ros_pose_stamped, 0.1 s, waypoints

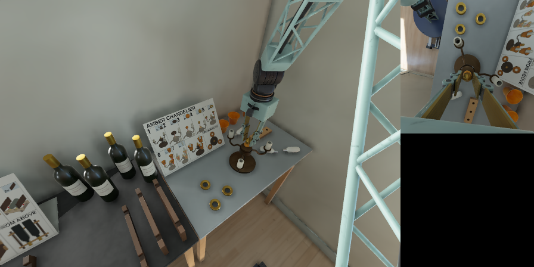R 677 165 194, 0 0 -100, 54 84 0, 36. Base. Camera 59 233 780, 69 20 -69, 28 -96 0
pose: {position: {x: 0.6772, y: 0.1648, z: 0.1937}, orientation: {x: -0.279, y: -0.960, z: 0.001, w: 0.000}}
gripper: {position: 0.0359}
base: {forward: 0.0000, left: 0.0000, turn_left: 0.000}

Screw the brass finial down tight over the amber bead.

pose: {position: {x: 0.6766, y: 0.1648, z: 0.1940}, orientation: {x: -0.283, y: -0.959, z: 0.001, w: 0.000}}
gripper: {position: 0.0190}
base: {forward: 0.0001, left: -0.0003, turn_left: 0.001}
